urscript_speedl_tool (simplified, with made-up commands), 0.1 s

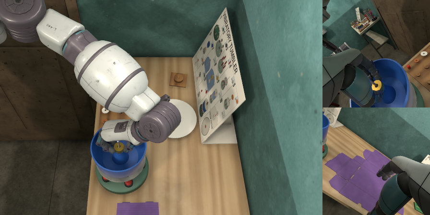R -202 891 94, 0 100 -1, 100 0 8, 119, tips 21 -14 152, 30 130 154, 6 130 154. L -98 918 462, -4 100 -1, 98 4 -17, 22, tips 22 -36 153, 34 -79 154, 9 -77 154. Base. Camera 1098, 3 83 55, 100 -3 0

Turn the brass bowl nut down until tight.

right: speedl(in_tool([0.000, 0.000, 0.000, 0.00, 0.00, 0.00]), a=5)
right: rq_move(0)
right: set_thumb([0.000, 0.000, 0.000])
right: set_index([0.000, 0.000, 0.000])
right: set_middle([0.000, 0.000, 0.000])
left: speedl(in_tool([0.000, 0.000, 0.000, 0.00, 0.00, 0.00]), a=5)
left: rq_move(237)
left: set_thumb([0.009, 0.050, 0.010])
left: set_index([0.010, -0.030, 0.010])
left: set_middle([0.008, -0.011, 0.010])
set_base([0.000, 0.000, 0.00])
